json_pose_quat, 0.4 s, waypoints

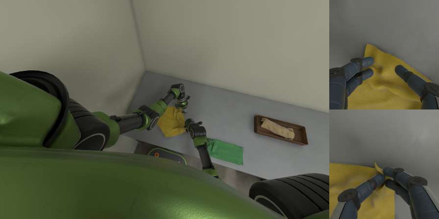R 383 -75 852, 9 0 -100, -82 -57 -7, 0, tips 0 -7 146, 12 7 148, -12 7 147. L 528 18 839, 0 0 -100, -55 -84 0, 36, tips 0 27 145, 12 -26 146, -12 -26 146. Base. Head 18 66. Camera 90 18 1764, 39 13 -91, 30 -95 0
{"right": {"position": [0.383, -0.075, 0.852], "rotation": [0.019, -0.886, 0.461, -0.040], "gripper": 0.000, "thumb": [0.000, -0.007, 0.146], "index": [0.012, 0.007, 0.148], "middle": [-0.012, 0.007, 0.147]}, "left": {"position": [0.528, 0.018, 0.839], "rotation": [0.000, 0.958, -0.287, 0.000], "gripper": 0.036, "thumb": [0.000, 0.027, 0.145], "index": [0.012, -0.026, 0.146], "middle": [-0.012, -0.026, 0.146]}, "base": [0.000, 0.000, 0.000], "head": [0.310, 1.145]}

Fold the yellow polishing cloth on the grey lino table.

{"right": {"thumb": [0.000, 0.003, 0.141], "index": [0.012, -0.004, 0.143], "middle": [-0.012, 0.001, 0.144]}, "left": {"position": [0.527, 0.015, 0.832], "rotation": [0.000, 0.944, -0.331, -0.001], "thumb": [0.000, 0.028, 0.145], "index": [0.012, -0.026, 0.147], "middle": [-0.012, -0.026, 0.147]}}
